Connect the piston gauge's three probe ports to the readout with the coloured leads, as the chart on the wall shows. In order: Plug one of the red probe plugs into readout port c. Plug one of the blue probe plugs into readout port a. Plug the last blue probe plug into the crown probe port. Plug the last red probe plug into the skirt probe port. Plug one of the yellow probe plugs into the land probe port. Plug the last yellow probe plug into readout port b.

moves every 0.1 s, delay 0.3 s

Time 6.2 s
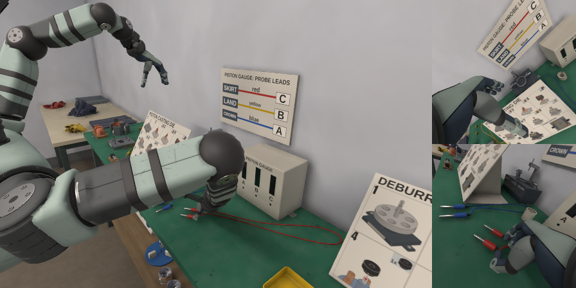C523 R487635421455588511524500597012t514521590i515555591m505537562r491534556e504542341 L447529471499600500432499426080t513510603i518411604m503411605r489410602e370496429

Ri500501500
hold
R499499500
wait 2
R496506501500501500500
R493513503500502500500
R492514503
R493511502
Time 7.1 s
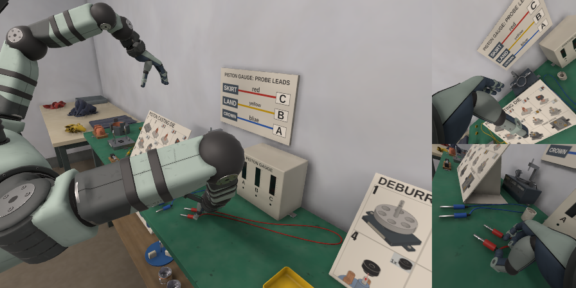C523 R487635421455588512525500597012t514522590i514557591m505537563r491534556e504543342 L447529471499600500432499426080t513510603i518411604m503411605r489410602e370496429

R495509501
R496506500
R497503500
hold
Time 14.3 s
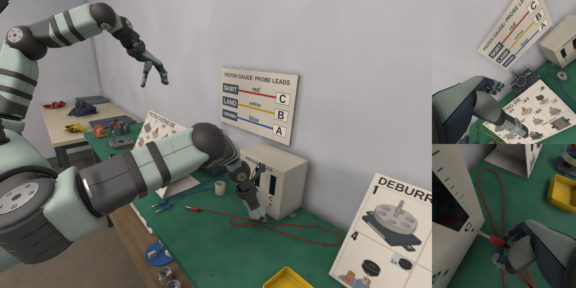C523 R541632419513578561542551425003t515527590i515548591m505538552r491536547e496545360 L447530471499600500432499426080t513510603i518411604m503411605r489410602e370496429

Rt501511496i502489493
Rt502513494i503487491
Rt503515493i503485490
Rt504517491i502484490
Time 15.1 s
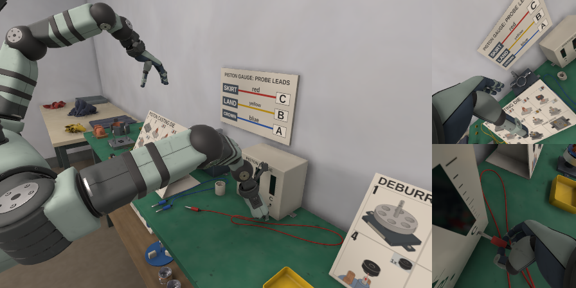C523 R542632420513578561542551425002t513528589i516547590m505538552r491536547e496546362 L447530471499600499432499426080t513510603i518411604m503411605r489410602e371496429

R494499496
R492499494
R491499492t504515492i503485491
Rt504511495i502489494r500501499
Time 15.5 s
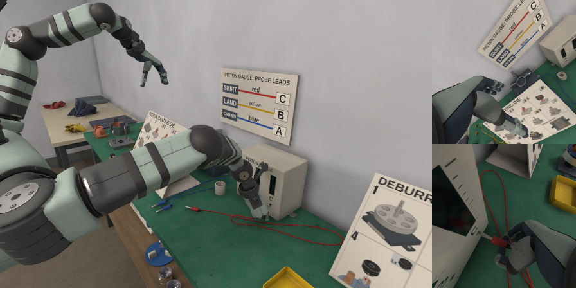C523 R542632419514578561542551425001t512529589i516547591m505538552r491536547e496546361 L447529471499600500432499426080t513510603i518411604m503411605r489410602e370496429

Rt503508497i501491496
hold
Rr500500501
hold
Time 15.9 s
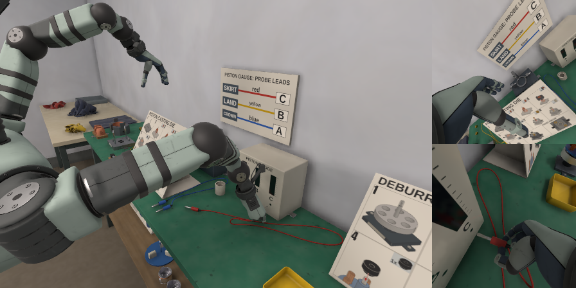C523 R540632417513578561542551425002t513529590i515548591m505538552r491537546e497544359 L447529471499600500432499426080t513510603i518411604m503411605r489410602e370496429

hold
hold
hold
hold
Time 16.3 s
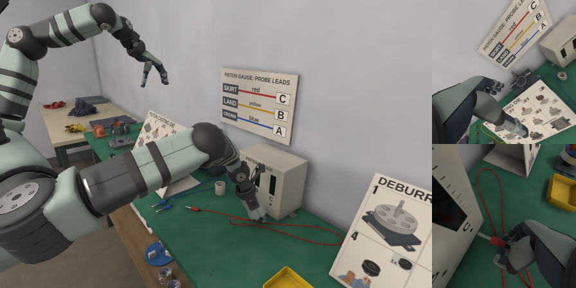C523 R540632418513578561542551425002t513528590i515548592m505538552r491537547e497544359 L447530472499600499432499426080t513510603i518411604m503411605r489410602e370496429

R500499500502500497500
R502499502504500494500
R504499503504501495500
R506499504503501497500
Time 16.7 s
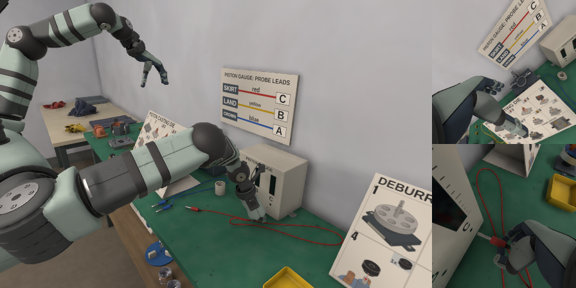C523 R540632418514577562543551426002t513528590i515548592m505538552r491537547e497544358 L447529471499600500432499426080t513510603i518411604m503411605r489410602e370496429

R506499505
R505499504
R502499502
hold
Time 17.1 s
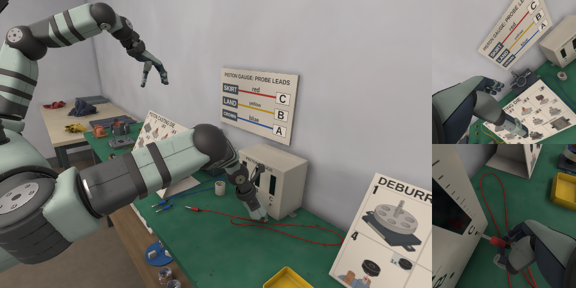C523 R543632420519574565545552427002t513528590i515548592m505538552r491537547e497545359 L447529471499600500432499426080t513510603i518411604m503411605r489410602e370496429

R499499499
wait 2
R501499501500500499500
R502498502501501498500
R503499502501501498500
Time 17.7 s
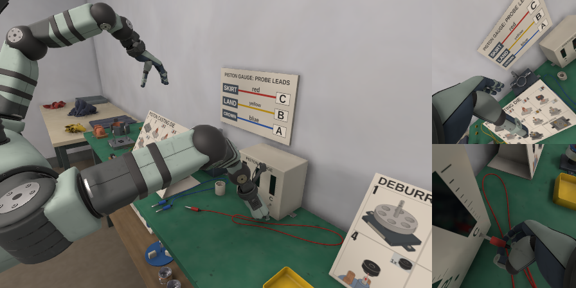C523 R543632420519574565545552427002t513528590i515548592m505538552r491537547e497545359 L447529471499600500432499426080t513510603i518411604m503411605r489410602e370496429

R503499502502501498500
R504499503502500497500t503511495i502489494
R505499505t504513494i503487492r500499500
R507499506t504515493i503485491
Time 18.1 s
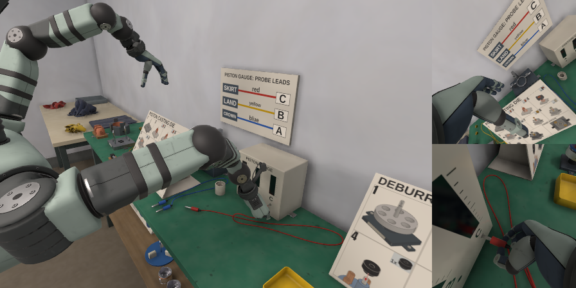C523 R544632421521573565545552427002t513528590i515548592m505538552r491537547e497546360 L447529471499600500432499426080t513510603i518411604m503411605r489410602e370496429

R508498507501500499500t504516491i502484489
R510497508t504518490i504483488
R511497509t505519489i504481487
R512497509
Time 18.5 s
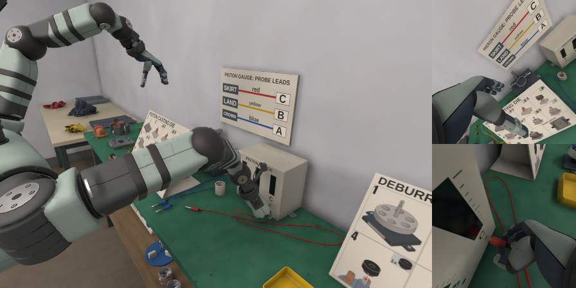C523 R546632422522572566546552428002t512529589i515548591m505538552r491536547e496547362 L447529471499600500432499426080t513510603i518411604m503411605r489410602e370496429

R511498509
R509497506
hold
R505497503
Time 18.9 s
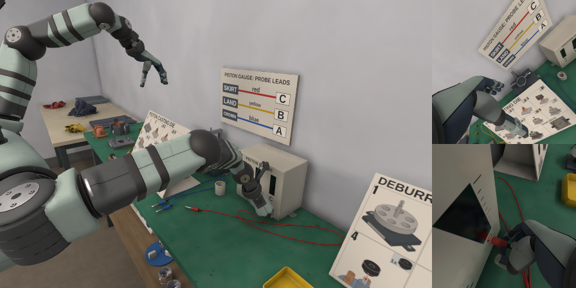C523 R549632425523572566546552428001t511529589i516547591m505538552r491536547e495550364 L447529471499600500432499426080t513510603i518411604m503411605r489410602e371496429

R502497500
R499497498
R496497496
R496497496
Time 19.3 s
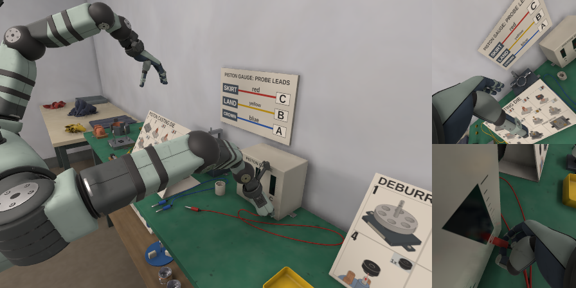C523 R549632425523571566546552428000t511530588i516548591m505538552r491536547e495550364 L447529471500600500432499426080t513510603i518411604m503411605r489410602e371496429

hold
hold
hold
R498498498t504519489
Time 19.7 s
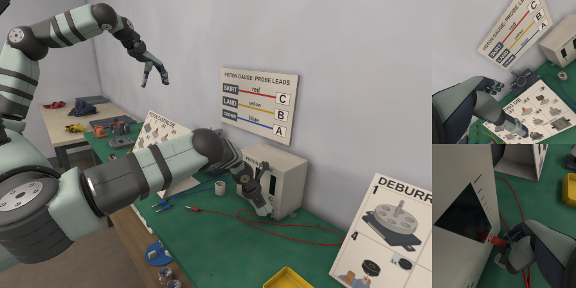C523 R548632424523571567547552429001t513530589i516548592m505538552r491536547e496548362 L448530472499600499432499426080t513510603i518411604m503411605r489410602e370496429

R499498499t504514493i503486490m500500503r500499502
R500498499t502502499i500499497m500498506r500499504
R500497498t502493502i499508499m500499506r500498508
R500493495t502492502i499509499m500500505r500499508
